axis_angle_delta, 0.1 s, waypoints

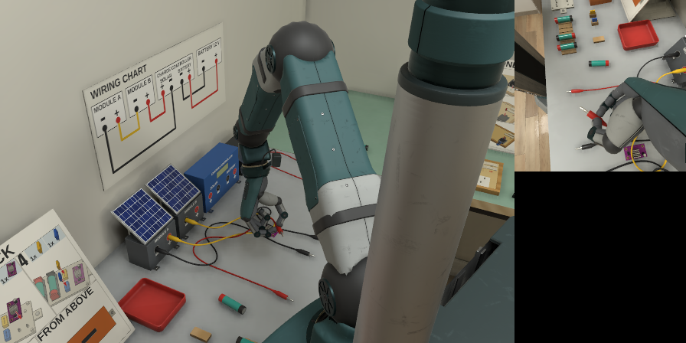R 412 -212 109, -57 -39 -73, 23 78 -59, 0, tips 18 33 107, 19 53 109, 6 45 62. Base. Camera -156 405 811, 60 -58 -54, -70 -72 0

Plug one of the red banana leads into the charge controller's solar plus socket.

position: 3.8 -1.3 0.4; rotation: -0.36 -0.11 -0.93 29.1; gripper: 0.0; thumb: 0.1 1.6 -1.0; index: 0.4 -1.6 -1.2; middle: 0.0 0.0 0.0
base: 0.0 0.0 0.0
